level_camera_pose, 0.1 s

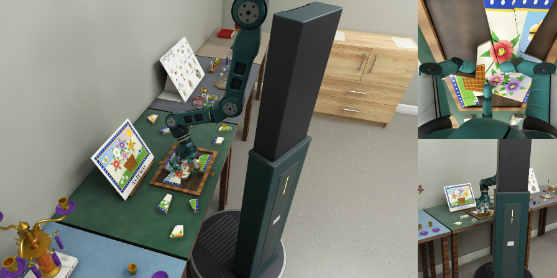R -79 927 959, 0 100 0, -69 0 73, 50, tips 0 -33 138, 29 17 138, -29 17 138. Base. Camera 952, 1 62 79, 100 -2 0
R480732490500600500431500573050t500500500i500500500m500500500 B500500500

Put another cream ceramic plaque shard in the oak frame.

R483730494500600500426500567050
